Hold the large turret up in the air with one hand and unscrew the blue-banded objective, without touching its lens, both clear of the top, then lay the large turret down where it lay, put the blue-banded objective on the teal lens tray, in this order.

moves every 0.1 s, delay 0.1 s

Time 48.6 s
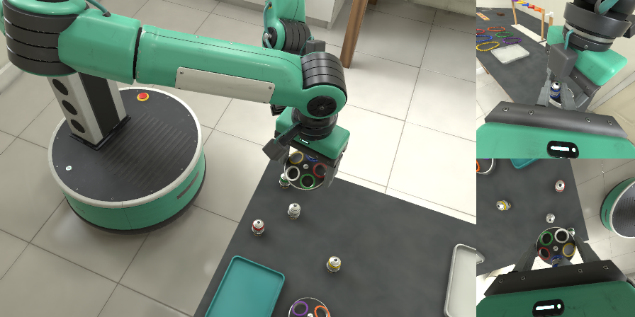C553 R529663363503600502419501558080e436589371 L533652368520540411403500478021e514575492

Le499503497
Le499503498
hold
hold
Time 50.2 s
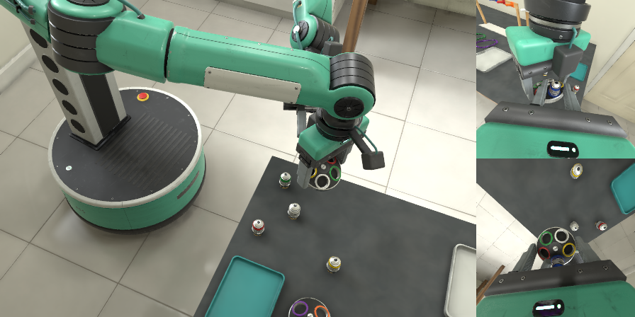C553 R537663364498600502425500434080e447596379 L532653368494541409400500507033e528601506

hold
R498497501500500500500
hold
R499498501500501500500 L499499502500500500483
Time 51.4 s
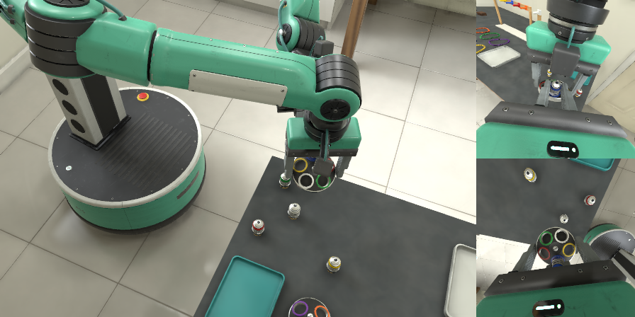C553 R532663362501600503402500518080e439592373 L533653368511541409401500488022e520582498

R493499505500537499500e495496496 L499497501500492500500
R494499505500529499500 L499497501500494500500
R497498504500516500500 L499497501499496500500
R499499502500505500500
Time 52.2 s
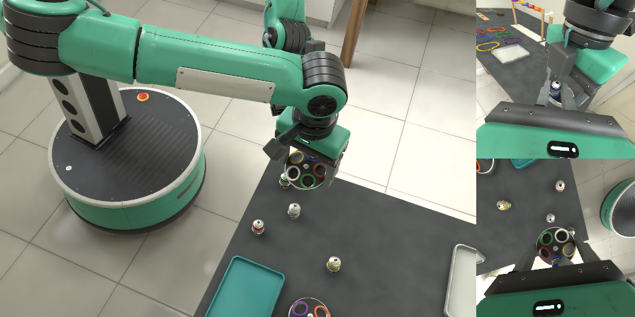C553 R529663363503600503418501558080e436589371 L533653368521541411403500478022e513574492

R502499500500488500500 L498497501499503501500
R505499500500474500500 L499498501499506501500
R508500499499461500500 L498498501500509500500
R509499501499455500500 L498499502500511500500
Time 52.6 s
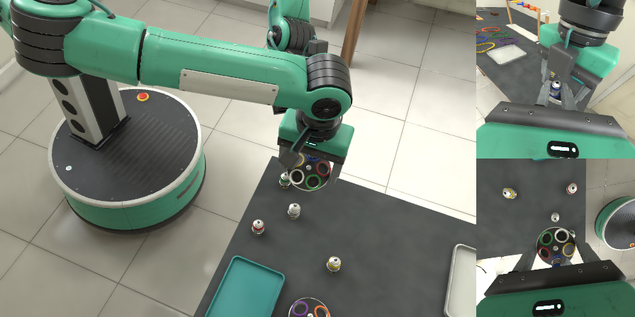C553 R532663362501600504403501523080e439592373 L532652367513541410401500486032e519580496

R508498501499454500500 L499500502499511501500
R509497502500453500500 L500500502499510500500
R508498504500454500500 L499499502499510500500
R506498505499461500500 L498499502500509500500
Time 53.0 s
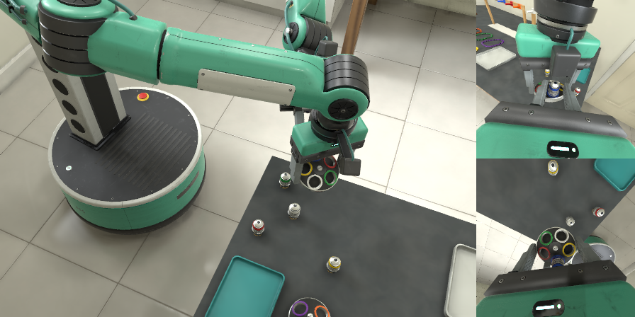C553 R536663363498600503411500454080e445595378 L532652367498541409400500502032e527596505

R504498505499470499500 L500499503500507500500
R501498504500483499500
R499498501 L499499502
hold
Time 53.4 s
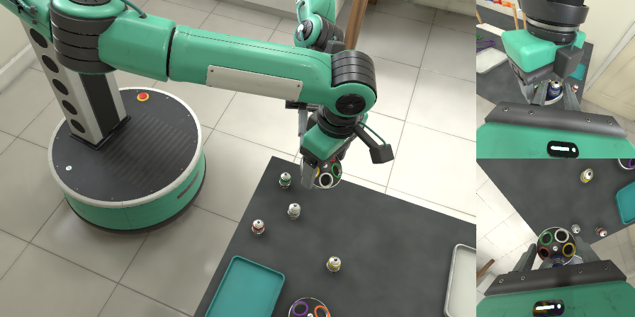C553 R537663364498600502428500430080e446596379 L533652368492541409400500508032e529603507

hold
R498498501500507500500 L499498501500499500484
R496498500500516500500 L499497501500497500500
R493497498500528500500 L498497500499494500500
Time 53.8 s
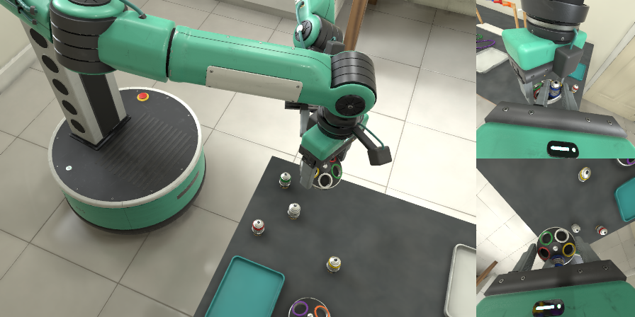C553 R537663364498600503421500439080e446595378 L533652368494541409400499506022e528601507

R491498498500539500500 L497497500499491500500
R490498499501544500500e494497494 L498497501500490500500
R490498501501545500500e492495494 L498496501500490500500
R490498502500546500500e494494494 L499497501500490500495
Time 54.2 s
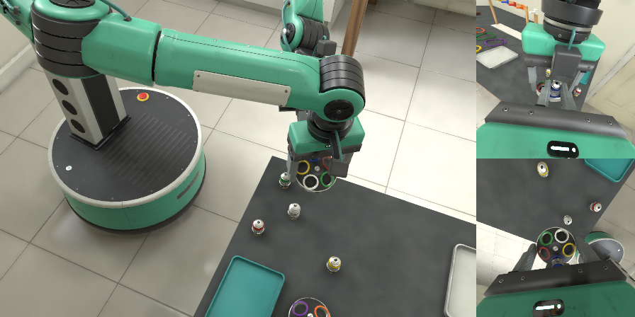C553 R533663362501600504400501499080e441593374 L533652368508540409400500491021e522585499

R491499504500545500500 L499497501500491500500
R493498504500538500500 L499497501500492500500
R495499504500529500500 L499497501500493500500
R497499503500516500500 L499498501
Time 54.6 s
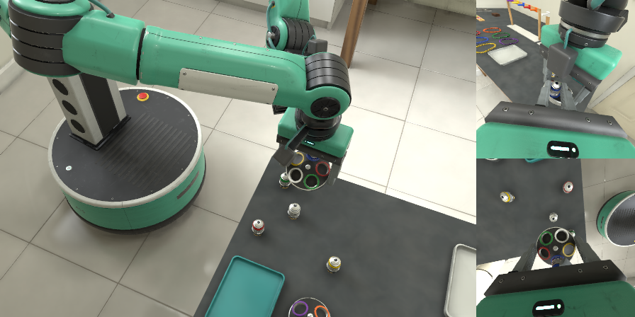C553 R530663363502600503416500554080e437590371 L533652368519541411402500479021e513574492

hold
R500499502499501499500
hold
L498497501499499501500
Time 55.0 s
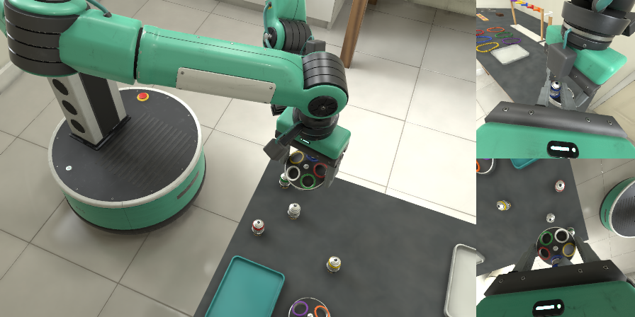C553 R529663363503600502419501558080e436589371 L533652368520541411402500479021e513574491

R500498502500500500500
hold
R500499502
R500499502500499500500 L499498501500501500512e506509503
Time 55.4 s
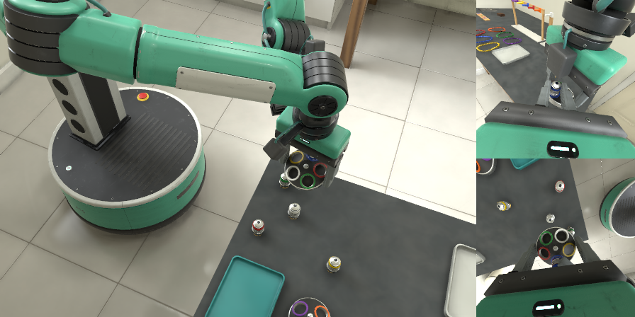C553 R529663363502600503419500558080e436589371 L533652368521541411403500477021e512573491

R501499501500493500500 L499498502500500500500e506509502
R502499501500485500500 L499498502499500501500e506509503
R504499499500473500500 L498498501499504501500e514517510
R507499499500461499500 L498498501499508500500
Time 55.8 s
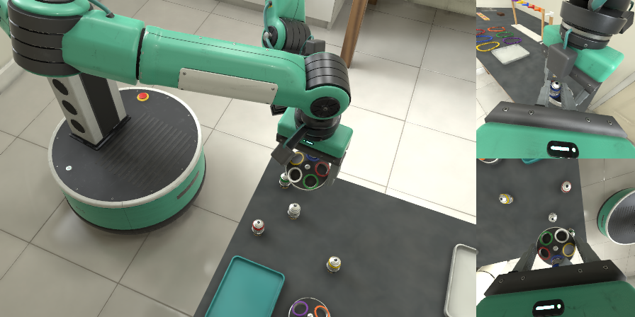C553 R530663363501600504407500537080e438591372 L532652367518541410402500480033e515576493

R509498500499456499500 L500500502500510500500
R509498501499455500500 L499500502500510500500
R508498503499454500500 L499499502499510500500
R507498505500456500500 L498498502499510500500
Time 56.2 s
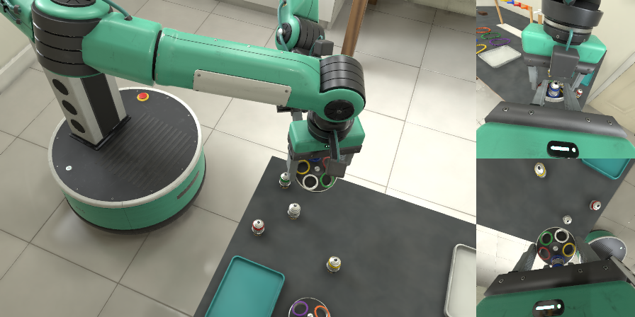C553 R535663363499600503405500469080e443594376 L532652367505541409400500495033e524588501

R506497504500462500500 L499499502500509500500
R504497505500471500500 L499499502500507500500
R502498504499483499500
hold
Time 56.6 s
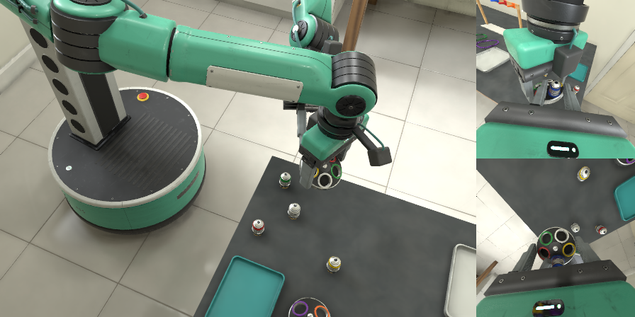C553 R537663364498600502428500431080e447596379 L533652368496541409400500505033e528598506

R498498500500500500500
hold
hold
hold
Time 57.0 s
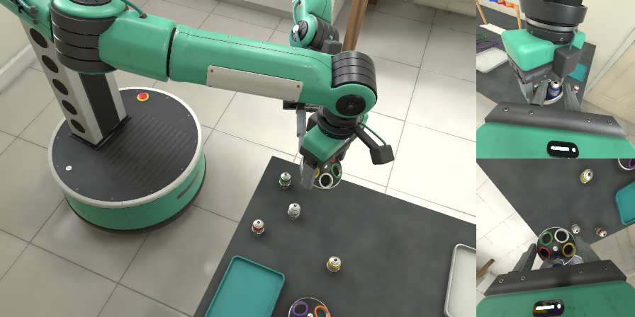C553 R537663364498600503428500430080e447596379 L533652368496541409400500505033e528599506

hold
R497497501500506500500 L499498501500499500483
R496497500500515500500 L499498501500497500500
R494498498500528500500 L498497501500494500500
R492498498500539500500 L498497501500492500500
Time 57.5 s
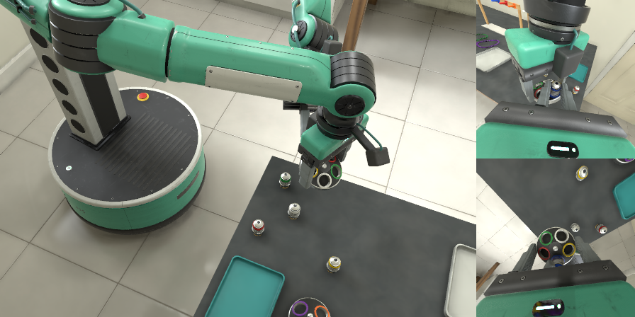C553 R536663363498600503417500444080e445595378 L533652368499541409400500501021e526593504

R490498499500543500500 L498496501500491500500
R490498500500544500500e493495494 L498497501499490500500
R490498502500545499500e493492493 L499497501499490500500
R491499503500544499500 L499497501500490500500
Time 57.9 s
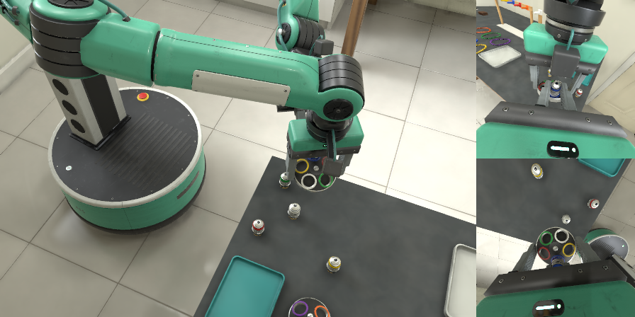C553 R532663362500600503400500506080e440592373 L533652368512540409401500487020e519580496

R492498504500537500500 L499497501500492500500
R494498504500528500500 L499497501500494500500e489494490
R497499503500516500500 L500498502500496501500
R499499502
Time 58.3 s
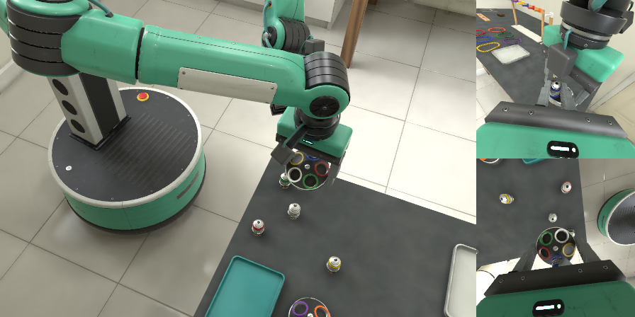C553 R529663363502600503416501554080e437589371 L533652368522541411403500476020e513574491

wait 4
L499497501
hold
hold
R500499501500497499500 L499497501499503500512
